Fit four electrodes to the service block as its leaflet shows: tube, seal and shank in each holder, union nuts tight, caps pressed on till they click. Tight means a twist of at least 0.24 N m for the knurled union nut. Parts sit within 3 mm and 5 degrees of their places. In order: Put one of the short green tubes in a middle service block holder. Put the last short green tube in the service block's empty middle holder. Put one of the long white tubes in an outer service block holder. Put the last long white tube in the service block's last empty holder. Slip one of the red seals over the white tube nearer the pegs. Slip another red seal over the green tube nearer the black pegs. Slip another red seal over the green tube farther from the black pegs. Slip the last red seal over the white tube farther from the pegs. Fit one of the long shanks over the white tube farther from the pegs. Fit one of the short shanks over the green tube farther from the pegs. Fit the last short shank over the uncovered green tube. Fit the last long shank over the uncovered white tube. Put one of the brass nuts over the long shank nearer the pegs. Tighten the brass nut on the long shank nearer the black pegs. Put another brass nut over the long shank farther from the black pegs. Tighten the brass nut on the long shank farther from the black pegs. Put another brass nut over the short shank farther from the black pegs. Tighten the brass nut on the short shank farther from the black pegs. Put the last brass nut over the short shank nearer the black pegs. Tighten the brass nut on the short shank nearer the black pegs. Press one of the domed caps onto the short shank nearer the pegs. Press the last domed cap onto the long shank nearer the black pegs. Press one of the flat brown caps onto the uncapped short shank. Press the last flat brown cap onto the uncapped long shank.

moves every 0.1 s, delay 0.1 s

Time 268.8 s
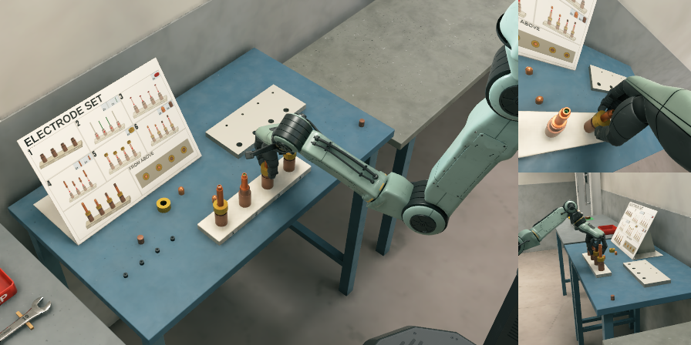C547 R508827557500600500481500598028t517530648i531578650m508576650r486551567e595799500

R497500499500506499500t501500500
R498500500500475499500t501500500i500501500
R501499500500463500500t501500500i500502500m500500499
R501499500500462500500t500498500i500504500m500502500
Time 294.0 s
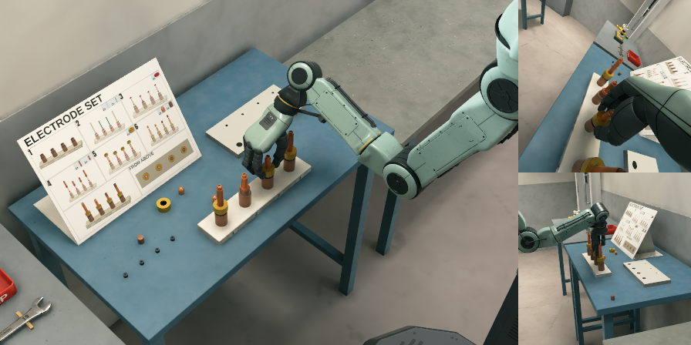C547 R507827556501600500416500445028t519530649i531579650m508577650r487548578e588792520

R501500500501540501500t501510498i499494498m499496498r500500496
R500500500501539500500t502511497i499493498m499495498r500500497
R500500500500537500500t502513497r500500497
R500500500501536501500r500501497
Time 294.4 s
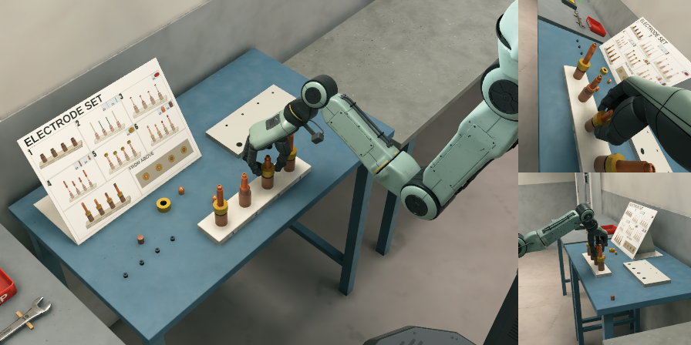C547 R507827557501600499400501502027t519531648i531578650m508577650r487548574e597798510

R500500499501535501500r500501497
R499500499501533500500r500501497
R499500500501533500500
R499500500501533500500r500501498
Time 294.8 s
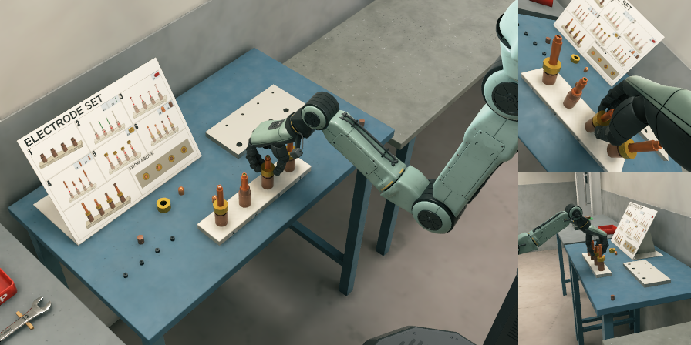C547 R507827557500600500414501552027t518531648i531578650m508577650r487550570e603800502

R499500499500533500500
R499500500500534500500t503513497r500502498
R499500500501535500500
R498500499501535499500t503512498
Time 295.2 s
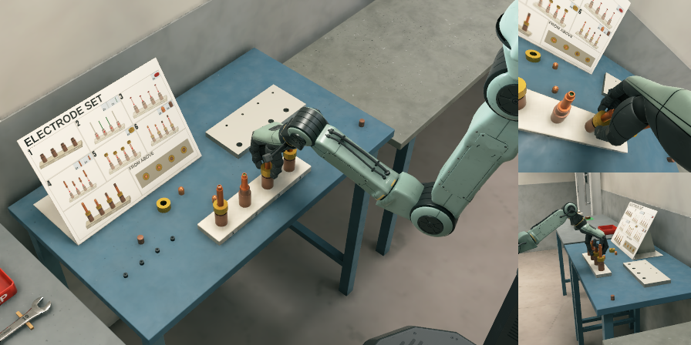C547 R508827557500600499451500587027t518531648i531578650m508577650r487552567e601800499

R498500500500537499500t501505499i499497499m500498499r500499500
R498500500500539500500t500499500i500501500m501500500r500499501
R498500500500516499500m500501500
R498500500500483499500t501500500i500501500
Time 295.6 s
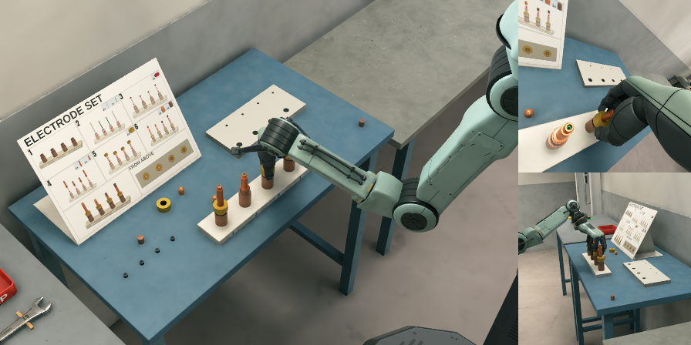C547 R507827556499600500502500600030t517529648i531579650m508578650r487551568e590797500

R500499500500465500500t501500500i500501500m499500500
R502499500500463500500t501499500i500502500m500501500
R501500500500464500500t500495500i500506500m500506500r500499502
R499500500500465501500t501495500m501508500r500498506
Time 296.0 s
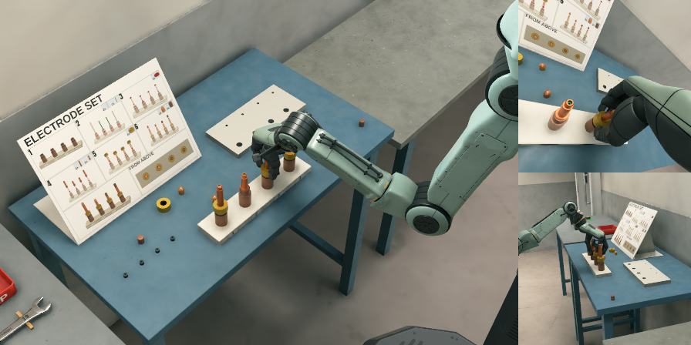C547 R507827556501600500454501589033t518528649i531581650m507580650r487551568e598799499

R499500500500466501500t501498500i500504500m501505500r500499506
R500500500500467500500t501501500r500499507
R501500500500467500500t500502500r500499506
R501500500499467501500
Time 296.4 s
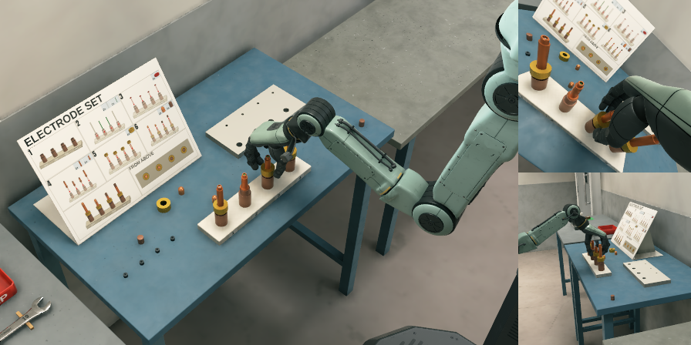C547 R507827556501600501416501554041t519525649i531586650m508586650r487549576e603800500

R500500500499467501500t500501500
R500500501499466500500r500500501
R500500501499465500500
R500501500499463500500
